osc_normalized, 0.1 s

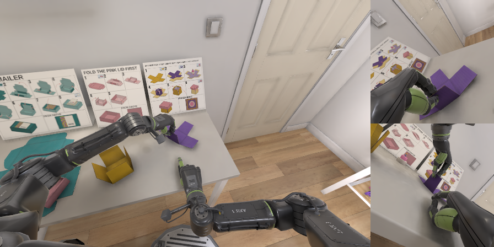R 366 40 783, 52 16 -84, 81 23 54, 0, tips 33 78 94, 29 110 121, 6 40 64, -10 37 59, -22 37 54. L 518 123 869, 20 -11 -97, -81 54 -23, 0, tips 16 -41 123, 22 -51 125, 6 -50 125, -10 -43 56, -22 -42 51. Base. Head 6 46. Camera 101 10 1372, 69 7 -72, 10 -99 0

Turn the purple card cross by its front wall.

[0.000, 0.000, 0.000, 0.000, 0.000, 0.000, 1.00, 0.000, 0.000, 0.000, 0.000, 0.000, 0.000, 0.000, 0.000, 0.000, 0.000, 0.000, 0.000, 0.000, 0.000, 0.000, 0.027, 0.025, -0.001, 0.001, -0.010, -0.171, 1.00, 0.000, 0.000, 0.000, -0.001, 0.010, -0.006, 0.000, 0.000, 0.000, 0.000, 0.000, 0.000, 0.000, 0.000, 0.000, 0.000, 0.000, 0.000, 0.000, 0.000]
